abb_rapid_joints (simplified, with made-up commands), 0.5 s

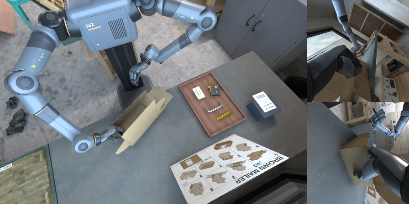R joints 80 51 -131 74 21 54 -7, 566 -128 840, 39 50 -78, -68 72 12, 4, tips 16 36 123, 24 57 125, 6 56 125, -13 57 120. L joints 52 72 -126 132 -86 -53 110, 273 40 901, 57 -37 -74, -25 77 -58, 0, tips 16 -40 123, 24 -51 125, 6 -50 124, -13 -51 121. Torso joints 693. Base. Camera 770 67 1690, -38 5 -92, 30 95 -7
T_ROB_R: MoveAbsJ [79.8,50.6,-131.4,74.1,20.9,54.1,-7.3], v10, fine, tool0;
T_ROB_R: g_MoveTo 3.6;
T_ROB_R: Set_thumb [16.4,36.4,123.0];
T_ROB_R: Set_index [24.4,56.9,125.0];
T_ROB_R: Set_middle [5.6,56.3,124.8];
T_ROB_R: Set_ring [-13.5,57.1,119.8];
T_ROB_L: MoveAbsJ [52.2,71.6,-125.6,132.1,-86.4,-53.0,109.8], v10, fine, tool0;
T_ROB_L: g_MoveTo 0.0;
T_ROB_L: Set_thumb [16.4,-40.0,122.9];
T_ROB_L: Set_index [23.9,-51.4,124.5];
T_ROB_L: Set_middle [5.6,-49.8,124.5];
T_ROB_L: Set_ring [-12.9,-51.2,121.4];
Set_torso [693.5];
Set_base [0.0,0.0,0.0];

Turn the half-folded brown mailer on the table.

T_ROB_R: MoveAbsJ [79.4,50.4,-131.3,73.9,20.9,54.4,-7.8], v10, fine, tool0;
T_ROB_R: g_MoveTo 7.6;
T_ROB_R: Set_thumb [16.2,34.0,123.3];
T_ROB_R: Set_index [24.5,59.7,124.9];
T_ROB_R: Set_middle [5.6,58.9,124.9];
T_ROB_R: Set_ring [-13.5,60.1,119.8];
T_ROB_L: MoveAbsJ [52.2,71.6,-125.6,132.2,-86.4,-53.0,109.8], v10, fine, tool0;
T_ROB_L: Set_thumb [16.5,-42.4,122.1];
T_ROB_L: Set_index [23.9,-48.5,123.5];
T_ROB_L: Set_middle [5.6,-49.4,124.3];
T_ROB_L: Set_ring [-13.5,-51.0,121.4];
Set_base [-0.1,0.0,0.0];
